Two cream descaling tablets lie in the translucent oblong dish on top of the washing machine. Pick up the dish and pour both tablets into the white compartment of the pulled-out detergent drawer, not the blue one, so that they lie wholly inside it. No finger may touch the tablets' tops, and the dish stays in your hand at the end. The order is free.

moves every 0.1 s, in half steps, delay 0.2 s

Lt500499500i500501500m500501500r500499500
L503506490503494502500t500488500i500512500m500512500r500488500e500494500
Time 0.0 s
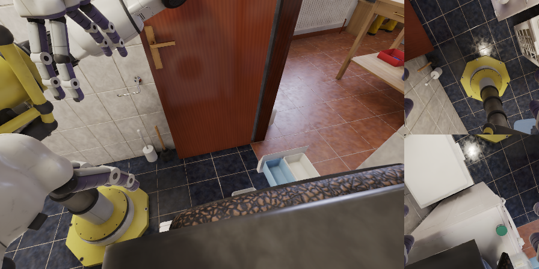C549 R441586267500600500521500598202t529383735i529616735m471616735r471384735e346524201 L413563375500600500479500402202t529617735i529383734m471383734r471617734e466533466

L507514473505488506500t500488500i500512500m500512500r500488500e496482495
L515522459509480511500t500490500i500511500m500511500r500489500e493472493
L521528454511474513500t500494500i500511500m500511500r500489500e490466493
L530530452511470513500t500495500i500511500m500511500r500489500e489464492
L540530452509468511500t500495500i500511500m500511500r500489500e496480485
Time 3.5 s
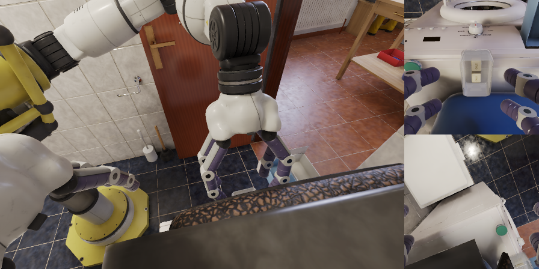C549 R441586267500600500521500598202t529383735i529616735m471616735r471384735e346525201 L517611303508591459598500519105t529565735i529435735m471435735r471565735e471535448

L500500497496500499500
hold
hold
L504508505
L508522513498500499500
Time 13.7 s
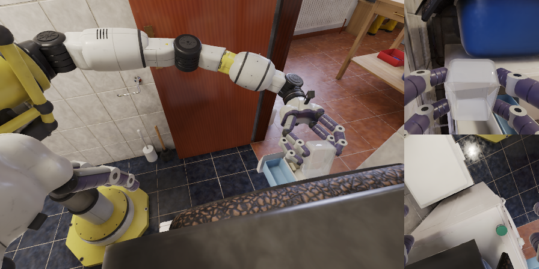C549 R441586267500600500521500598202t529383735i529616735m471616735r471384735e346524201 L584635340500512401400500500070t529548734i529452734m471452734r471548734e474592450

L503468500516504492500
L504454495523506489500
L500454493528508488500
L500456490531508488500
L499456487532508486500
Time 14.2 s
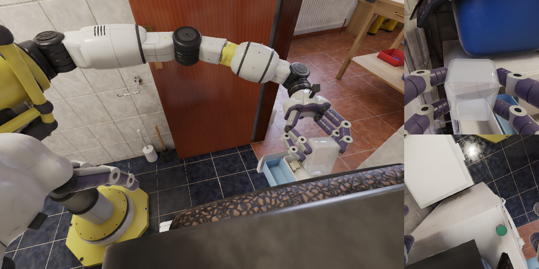C549 R441586267500600500521500598202t529383735i529616735m471616735r471384735e346524201 L584628339497526404400507505070t529548734i529452734m471452734r471548734e475581450

L497460483531510485500
L495468479529508487500
L494480481524506490500
L495484486519504491500
L496492492
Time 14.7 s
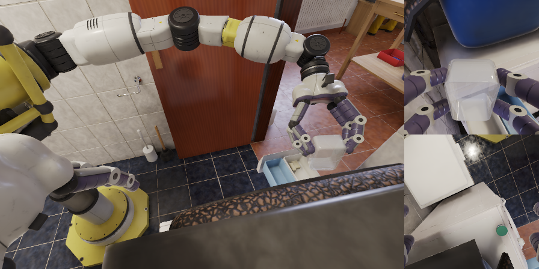C549 R441586267500600500521500598202t529383735i529616735m471616735r471384735e346524201 L583620335495550414403517515070t529548734i529452734m471452734r471548734e476564446

L500498497503502500500
hold
L500500500
hold
hold
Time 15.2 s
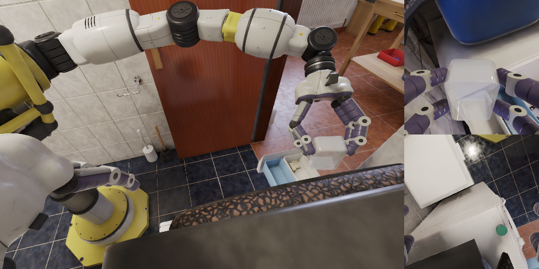C549 R441586267500600500521500598202t529383735i529616735m471616735r471384735e346524201 L583619334495554416403518518070t529548734i529452734m471452734r471548734e476562444

hold
hold
hold
L500500500
hold
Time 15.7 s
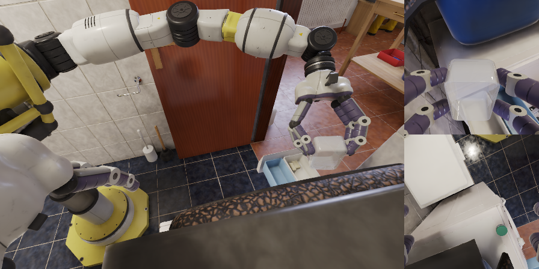C549 R441586267500600500521500598202t529383735i529616735m471616735r471384735e346524201 L583619334495554416403518518070t529548734i529452734m471452734r471548734e476562444

hold
hold
hold
hold
hold
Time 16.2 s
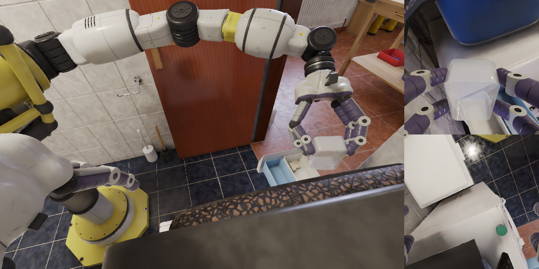C549 R441586267500600500521500598202t529383735i529616735m471616735r471384735e346524201 L583619334495554416403518518070t529548734i529452734m471452734r471548734e476562444

done
